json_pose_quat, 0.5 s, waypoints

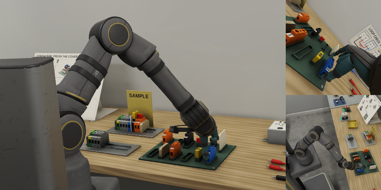R 468 -304 48, 24 -6 -97, 94 -24 25, 49, tips 12 -2 104, 13 81 105, 6 37 62. Base. Camera -842 -444 555, 94 25 -24, 24 -97 -7
{"arm": {"position": [0.468, -0.304, 0.048], "rotation": [0.099, 0.785, 0.607, 0.078], "gripper": 0.049, "thumb": [0.012, -0.002, 0.104], "index": [0.013, 0.081, 0.105], "middle": [0.006, 0.037, 0.062]}, "base": [0.000, 0.000, 0.000]}

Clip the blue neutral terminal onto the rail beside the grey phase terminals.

{"arm": {"position": [0.468, -0.304, 0.037], "gripper": 0.024, "thumb": [0.012, 0.009, 0.104], "index": [0.013, 0.069, 0.105]}}
